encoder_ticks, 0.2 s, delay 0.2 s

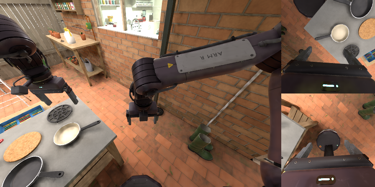R joints 126 19 -108 117 -69 28 -172, 376 -25 193, 0 0 -100, 0 -100 0, 110. L joints -19 134 26 106 -77 40 129, 447 342 278, 0 0 -100, 0 100 0, 110. Torso joints 705. Base. Camera 141 -3 601, 73 -4 -69, -5 -100 0
3486,2260,814,3381,1267,2362,93,110,1830,3577,2348,3254,1176,2498,3514,110,705,0,0,2048

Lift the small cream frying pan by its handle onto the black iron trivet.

3487,2259,817,3385,1266,2362,98,110,1837,3572,2346,3259,1174,2496,3513,110,705,45,-26,2017
